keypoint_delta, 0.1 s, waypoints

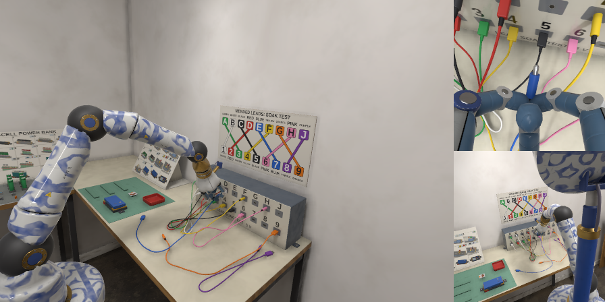R -26 423 876, 26 89 39, 49 23 -84, 10, tips 0 -9 133, 6 6 133, 18 -11 96. Base. Camera 561, 1 24 97, 100 -6 0

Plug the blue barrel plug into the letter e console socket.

R520506520504505487494500503t500503498i498496498m499500500 B500500500
